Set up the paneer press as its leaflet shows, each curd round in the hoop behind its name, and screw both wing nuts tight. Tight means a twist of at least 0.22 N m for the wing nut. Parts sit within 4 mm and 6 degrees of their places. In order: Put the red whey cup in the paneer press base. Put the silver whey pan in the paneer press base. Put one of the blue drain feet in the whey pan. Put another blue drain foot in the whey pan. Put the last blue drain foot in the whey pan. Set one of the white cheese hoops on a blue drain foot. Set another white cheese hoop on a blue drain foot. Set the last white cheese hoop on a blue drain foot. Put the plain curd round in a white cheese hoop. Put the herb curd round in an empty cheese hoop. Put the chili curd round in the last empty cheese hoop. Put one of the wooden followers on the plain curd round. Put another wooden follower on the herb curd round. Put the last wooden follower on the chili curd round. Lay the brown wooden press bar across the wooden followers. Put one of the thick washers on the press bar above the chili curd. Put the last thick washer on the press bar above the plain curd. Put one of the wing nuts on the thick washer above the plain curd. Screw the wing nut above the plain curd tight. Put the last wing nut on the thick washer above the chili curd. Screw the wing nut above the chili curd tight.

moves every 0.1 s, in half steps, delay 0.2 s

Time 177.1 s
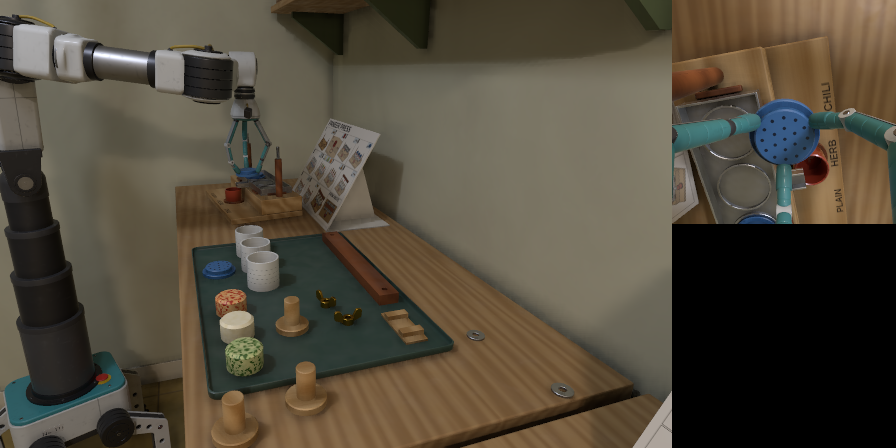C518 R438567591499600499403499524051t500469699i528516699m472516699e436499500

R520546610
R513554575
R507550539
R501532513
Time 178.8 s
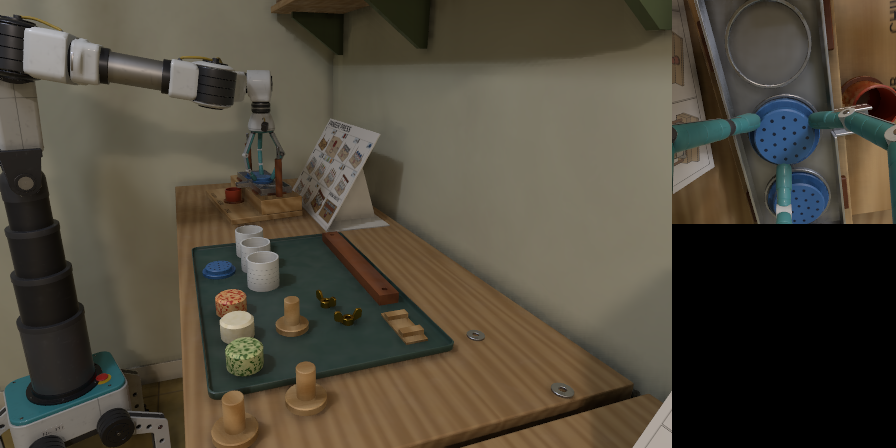C518 R444579617499600501403498524051t500469699i528516699m472516699e431504525

Rt500503499i496497499m504497499
Rt500499500i501500500m499500500
Rt500499500i501501500m499501500
Rt500499500i501501500m498501500
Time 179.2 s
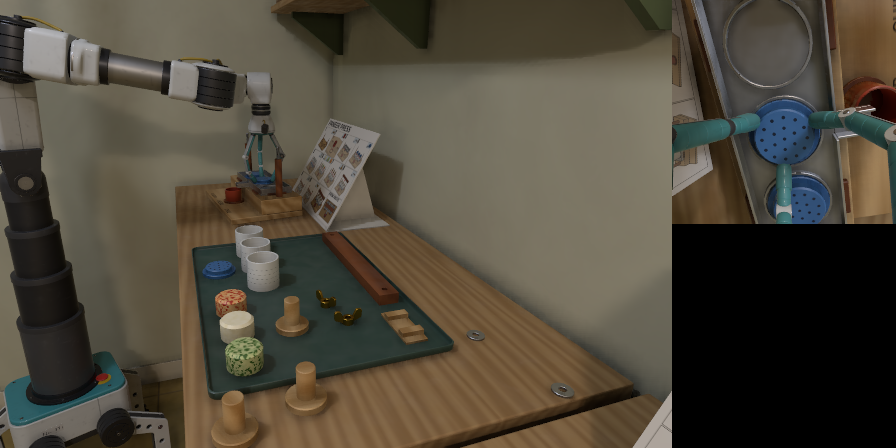C518 R444580617499600501403498524052t500468699i529516699m472516699e431505526

Rt500498500i502501500m498501500
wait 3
R497498500499500502500
hold
hold
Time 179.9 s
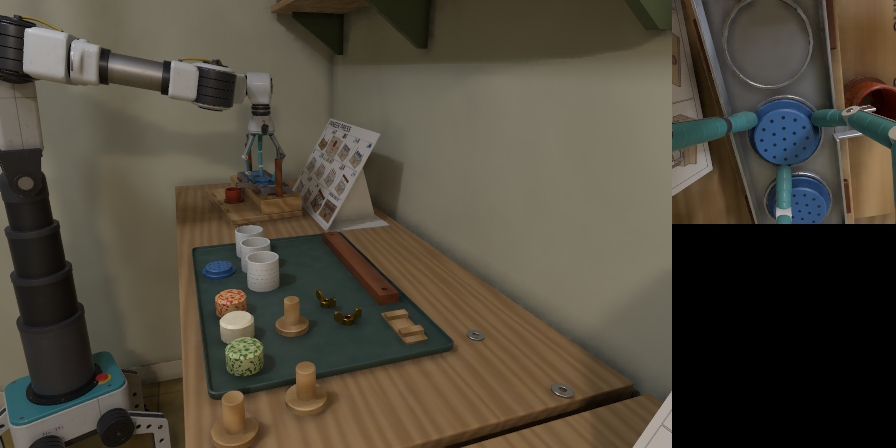C518 R444581617499600501403498524058t500465699i532517699m469518699e431505526

hold
R497482498
R494466491t500498500i501501500m498501500
R487450466
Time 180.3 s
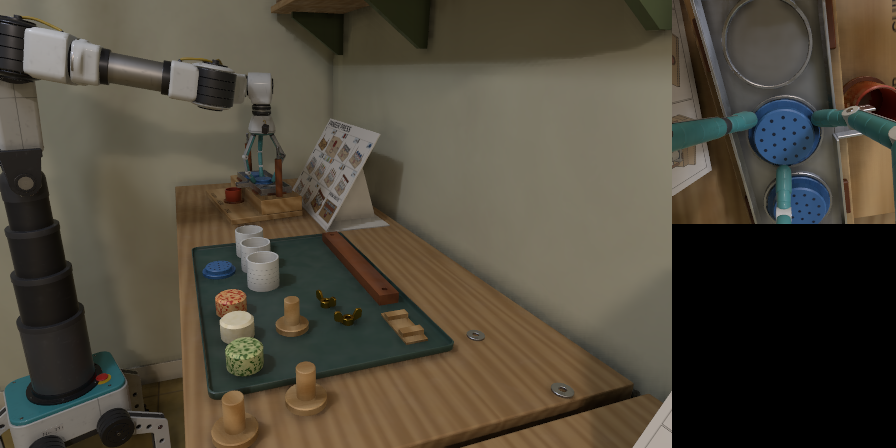C518 R444581617498600501403498524058t500465699i532517699m469518699e431505526

R477446435t500498500i501501500
R471456403m499501500e523480399
R467470381t500499500
R466484371498500499500t500499501
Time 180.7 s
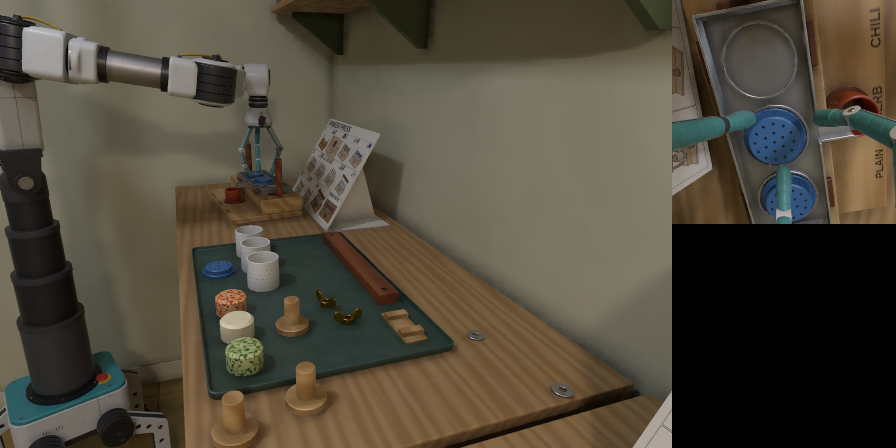C518 R442573611498600501403498524062t500463699i532518699m467518699e432502521

R469492368
R473494366
R478496365
R484496364
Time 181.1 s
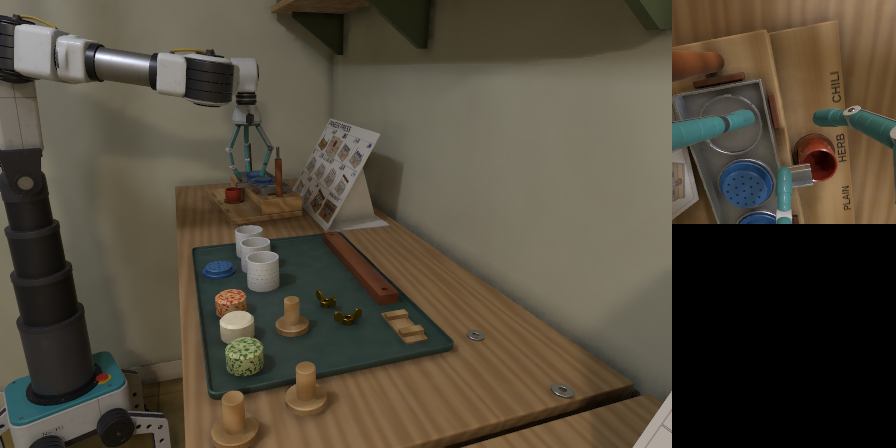C518 R438571589499600501403499524063t500462700i533518699m467519699e435501499

R488496364
R491494364
R494494363
R497494363
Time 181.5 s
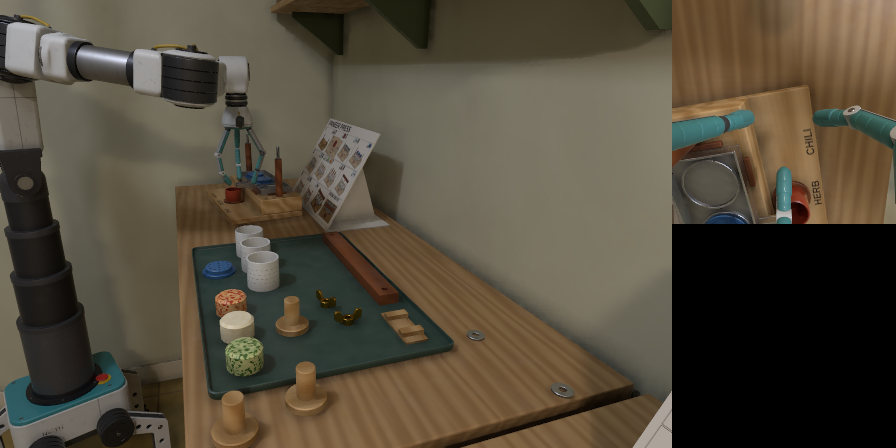C518 R436570566499600501403499524063t500462700i533518699m467519699e433500477

R498494364498500499500
R501496364
R503496365
R504494363
